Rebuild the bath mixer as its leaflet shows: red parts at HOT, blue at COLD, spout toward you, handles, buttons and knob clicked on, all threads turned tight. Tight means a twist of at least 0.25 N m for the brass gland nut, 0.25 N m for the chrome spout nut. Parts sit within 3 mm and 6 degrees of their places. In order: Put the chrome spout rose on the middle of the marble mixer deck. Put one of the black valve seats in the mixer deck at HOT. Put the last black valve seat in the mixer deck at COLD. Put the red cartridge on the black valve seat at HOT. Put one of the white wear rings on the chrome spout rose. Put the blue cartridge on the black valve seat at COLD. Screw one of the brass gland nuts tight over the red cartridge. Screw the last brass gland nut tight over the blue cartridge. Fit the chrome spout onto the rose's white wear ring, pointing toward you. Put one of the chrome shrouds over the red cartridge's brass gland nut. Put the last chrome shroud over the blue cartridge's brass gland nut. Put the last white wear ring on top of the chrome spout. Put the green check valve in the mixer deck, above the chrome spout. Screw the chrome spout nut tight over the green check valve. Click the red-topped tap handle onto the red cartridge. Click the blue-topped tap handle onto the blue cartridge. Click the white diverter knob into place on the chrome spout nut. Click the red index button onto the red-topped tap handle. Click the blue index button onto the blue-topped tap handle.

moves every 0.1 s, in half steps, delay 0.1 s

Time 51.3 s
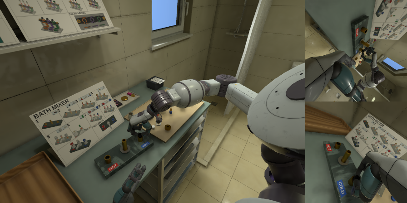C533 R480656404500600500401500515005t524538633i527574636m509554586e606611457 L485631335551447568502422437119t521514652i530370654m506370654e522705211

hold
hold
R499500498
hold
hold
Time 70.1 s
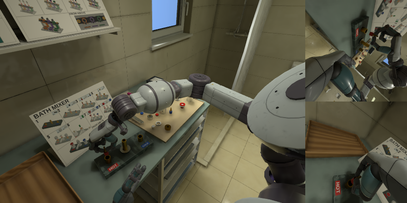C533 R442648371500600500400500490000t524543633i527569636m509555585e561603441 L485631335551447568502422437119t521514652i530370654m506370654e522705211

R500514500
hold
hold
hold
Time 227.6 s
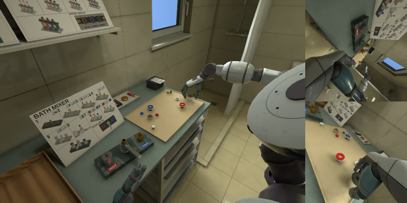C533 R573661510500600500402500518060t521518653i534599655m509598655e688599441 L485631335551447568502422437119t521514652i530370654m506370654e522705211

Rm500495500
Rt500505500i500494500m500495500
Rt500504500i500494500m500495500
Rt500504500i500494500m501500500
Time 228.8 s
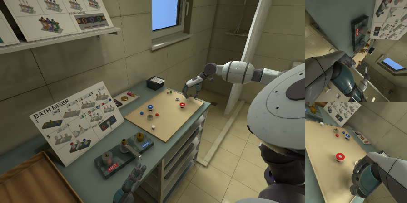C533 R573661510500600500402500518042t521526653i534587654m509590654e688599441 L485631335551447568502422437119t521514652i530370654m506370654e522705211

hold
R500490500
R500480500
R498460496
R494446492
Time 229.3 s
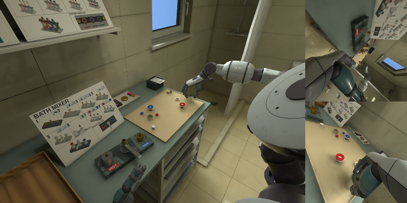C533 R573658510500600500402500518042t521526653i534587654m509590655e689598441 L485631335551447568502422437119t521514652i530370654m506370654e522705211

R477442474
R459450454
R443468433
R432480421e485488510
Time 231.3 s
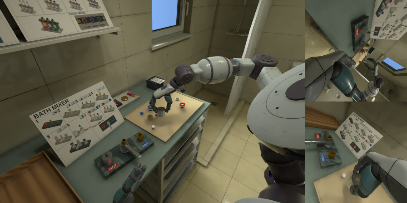C533 R507637434501600500401501516042t522526653i534587654m508589654e642579456 L485631335551447568502422437119t521514652i530370654m506370654e522705211

R429486413e403474502
R430486415e403472497
R431490419e403472493
R436490423e408476490
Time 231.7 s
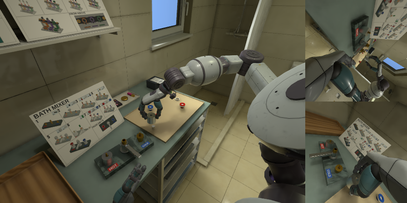C533 R492635417500600500401500516042t522526653i534587654m508589654e622573456 L485631335551447568502422437119t521514652i530370654m506370654e522705211

R446490434e424478489
R458494448
R473506467
R486520483
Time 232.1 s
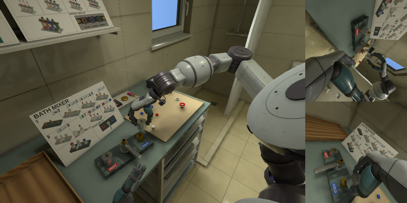C533 R482633404500600500401500516042t522526653i534587654m508589654e609570454 L485631335551447568502422437119t521514652i530370654m506370654e522705211

R495524496
R498520501
R500510500
hold
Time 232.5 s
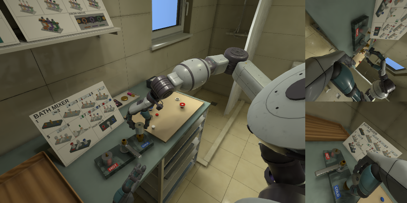C533 R480638403500600500401500516042t522526653i534587654m508589654e607572455 L485631335551447568502422437119t521514652i530370654m506370654e522705211

hold
R500500500
hold
hold
R500510500
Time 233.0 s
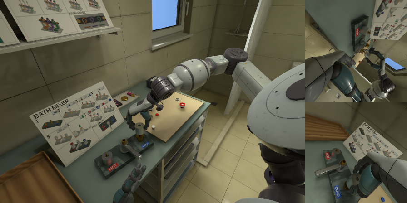C533 R480638403500600500401500516042t522526653i534587654m508589654e607573455 L485631335551447568502422437119t521514652i530370654m506370654e522705211

R497520499502500499500
R499538498504500498500e486508499
R499548498e489512501
R500552500
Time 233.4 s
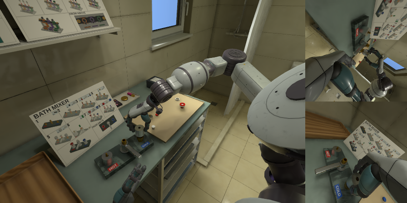C533 R480645403501600502401501516042t522526653i534587654m508589654e605574455 L485631335551447568502422437119t521514652i530370654m506370654e522705211

R500546500
R500534500
R500520500
R500510500
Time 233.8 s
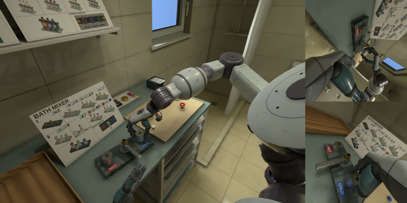C533 R480652403501600502401500516042t522526653i534587654m508589654e604579456 L485631335551447568502422437119t521514652i530370654m506370654e522705211

hold
hold
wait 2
Rt500514497m501493497
R501500497
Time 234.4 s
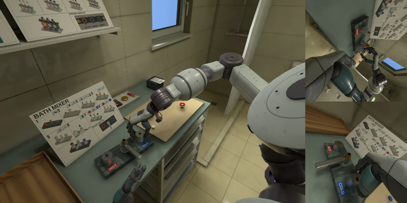C533 R480652403501600502401500516042t522526653i534587654m509589654e604579456 L485631335551447568502422437119t521514652i530370654m506370654e522705211

R501504497
R500508500
R500510500
R500510500
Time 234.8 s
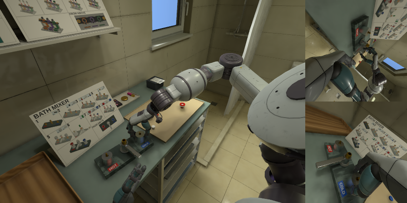C533 R480654403501600502401500516042t521526653i534587654m510589654e604580456 L485631335551447568502422437119t521514652i530370654m506370654e522705211

hold
hold
hold
hold
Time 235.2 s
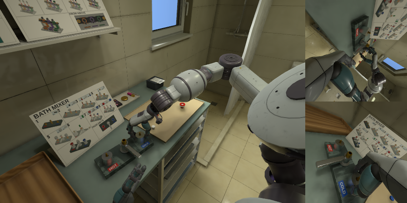C533 R480655402501600502401500516042t521526653i534587655m510589654e604580456 L485631335551447568502422437119t521514652i530370654m506370654e522705211

hold
Rt501509499i499496500m500495499
R500498500t500502500i500499500m500499500
Rt500499500i500501500m500501500
R500494500
R500486500t500499500i500501500m500501500e501486497
R500472500i500501500m500501500e503480496
R500450500t500497500i500504500m500504500e503470494
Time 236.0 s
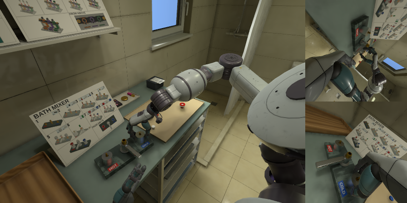C533 R480653403501600502401500516046t521523653i534588655m510591654e604578455 L485631335551447568502422437119t521514652i530370654m506370654e522705211

R501434502t500493500i500509500m500508500e511464494
R509436509t500494500m500506500
R517456514502500499500i499506500
R518476517
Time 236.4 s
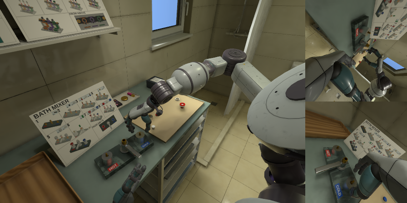C533 R482640404500600502401500515059t521518653i534597655m510598654e608572455 L485631335551447568502422437119t521514652i530370654m506370654e522705211

R515492515m499500500
R509500509
hold
R500500500
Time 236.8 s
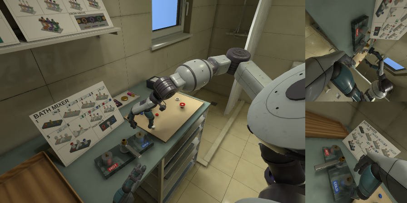C533 R484639406501600503401500515060t521517653i533598655m509598654e611573455 L485631335551447568502422437119t521514652i530370654m506370654e522705211

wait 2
Rt500497501i499505501m500495498
Rt500488502i495515502m498479487
Rt500477500i494525500m498463465
Rt501474498i492522498m500463449
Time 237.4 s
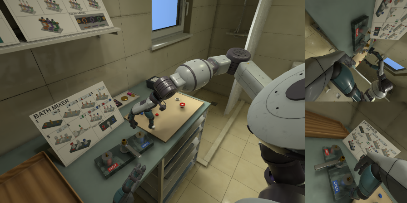C533 R484639406501600503401500515066t521510655i531608656m508584647e611573455 L485631335551447568502422437119t521514652i530370654m506370654e522705211

Rt501480497i493515497m501480456
Ri497508498m500493475
Ri497504498m501497491
Rm500499495
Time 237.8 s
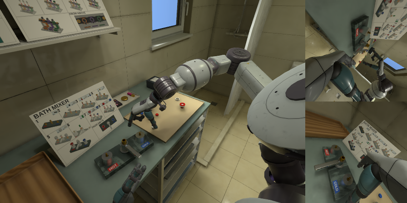C533 R484639406501600503401500516085t522486652i524629653m508555597e611573455 L485631335551447568502422437119t521514652i530370654m506370654e522705211

R501500502t500501500i498499500
R507502512498498501500t500505501i499498500
R516504525t499508501i499496500
R534508550496500500500t500510501i500493500e558518510
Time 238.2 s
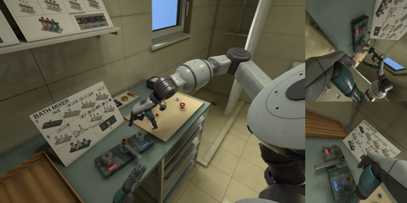C533 R485639407500600502401500515079t522489652i522622655m508555593e614574456 L485631335551447568502422437119t521514652i530370654m506370654e522705211

R548512572494500501500t500511500i500494499e577520509
R560514590494498501500t500511500i500494498e595528508
R564516597491496500500t500511500i500494499e603534506
R565516599491498500500t500511500i500492500e598538502
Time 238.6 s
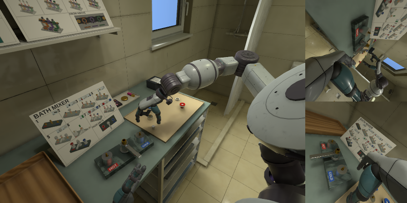C533 R495641422500600499401500514061t522503653i522613655m508555593e632579457 L485631335551447568502422437119t521514652i530370654m506370654e522705211

R565518599491498500500t500510497i500490497e591534496
R565516599492498502500t501511490i501489491e587530492
R566518598493498499500t502511484i502489486e581530491
R565516599493498499500t502509483i502491484e571528489
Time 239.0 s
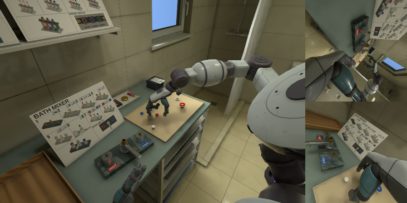C533 R509645442499600492401500512040t522517648i522599649m508555593e650586456 L485631335551447568502422437119t521514652i530370654m506370654e522705211

R565516599493498499500t501504490i501497492e564526488
R563516600491498500500t500504495i501497494e557524488
R565518599491498500500t500504498i499501502e546522489
R565516599494498501500t501506498i500498502m501499496e544520488
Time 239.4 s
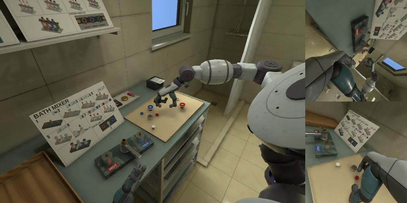C533 R522648462499599487401500510029t524524634i524592636m508555593e662591453 L485631335551447568503422437119t521514652i530370654m506370654e522705211

R565516599494498501500t500500499i500498499m500499500e536516490
R565518599493498499500t500497502i501499498
R565516599493498499500t500499500i501497496m500500499
R565516599493498499500t500499500i500501499m500501501
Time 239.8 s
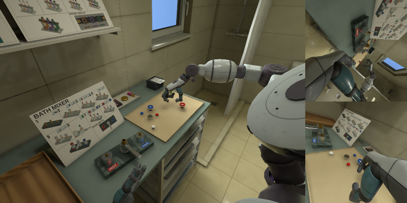C533 R536652482498598482400500509027t524525634i525591636m508554592e668595451 L485631335551447568502422437119t521514652i530370654m506370654e521705211

R565518599493498499500t500502499i500499499e502508499
R562518594493498499500t500499500i500501500m500500502e492504502 Le502498499
R557514590493498499500e487504505
R550514576495498498500t500499500e483508507
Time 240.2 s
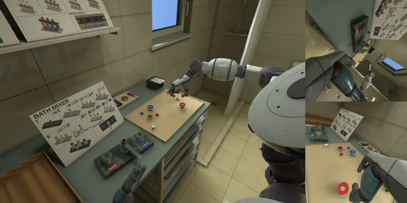C533 R549655501498597476400500507026t524526633i525591635m508554593e668597452 L485631335551447568502422437119t521514652i530370654m506370654e522705211

R537508560497498499500
R524508540
R515504524499500498500
R507502512
